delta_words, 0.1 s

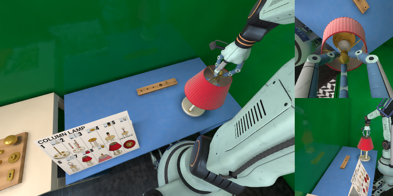R 342 416 372, 0 100 0, 82 0 58, 33, tips 0 -25 146, 21 13 146, -21 12 147. Base. Head -18 61. Camera 793, 0 87 49, 100 0 0

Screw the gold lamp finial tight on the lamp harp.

R ccw 28 close 1t500500500i500500500m500501500 B500500500 E501500
